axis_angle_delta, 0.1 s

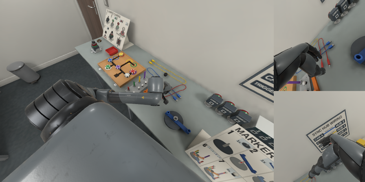R 493 -276 500, 59 67 -45, 70 -70 -12, 96, tips 17 -13 122, 29 106 123, 6 107 125, -18 107 121. L 465 99 100, 5 9 -99, -96 29 -2, 34, tips 17 -21 124, 26 -72 124, 6 -72 125, -13 -40 66. Base. Head 37 57. Camera 105 42 636, 43 33 -84, 61 -79 0

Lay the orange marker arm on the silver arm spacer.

right position: 0.0 0.0 0.0
left position: 0.7 1.3 -0.2; rotation: -0.04 -0.03 1.00 9.3; gripper: 3.4; thumb: 0.0 0.0 0.0; index: 0.0 0.0 0.0; middle: 0.0 0.0 0.0; ring: 0.0 0.0 0.0
base: 0.0 0.0 0.0
